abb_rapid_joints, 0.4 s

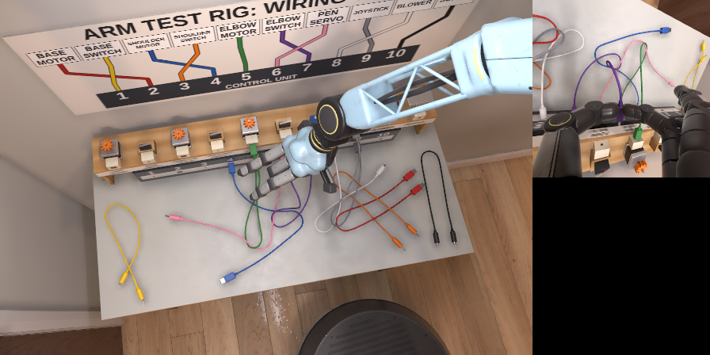R joints 13 54 28 111 -3 19 -85, 646 198 165, -3 36 -93, -3 93 36, 4, tips 0 -16 157, 30 95 176, 0 11 160, -30 108 170. Torso joints 765. Base. Camera 362 338 1157, 28 -8 -96, -27 -96 0
MoveAbsJ [12.6,54.2,27.6,110.7,-3.4,18.7,-84.5], vmax, fine, tool0;
g_MoveTo 3.6;
Set_thumb [0.0,-15.5,157.4];
Set_index [30.3,95.2,175.6];
Set_middle [0.0,11.3,159.9];
Set_ring [-30.3,108.2,170.2];
Set_torso [765.3];
Set_base [0.0,0.0,0.0];

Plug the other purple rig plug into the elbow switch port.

MoveAbsJ [13.7,57.4,26.4,106.3,-1.0,17.4,-82.6], vmax, fine, tool0;
g_MoveTo 0.0;
Set_thumb [0.0,-2.6,149.5];
Set_index [30.3,95.2,175.5];
Set_middle [0.0,-10.7,144.9];
Set_ring [-30.3,108.3,170.2];
Set_base [0.1,0.0,0.0];
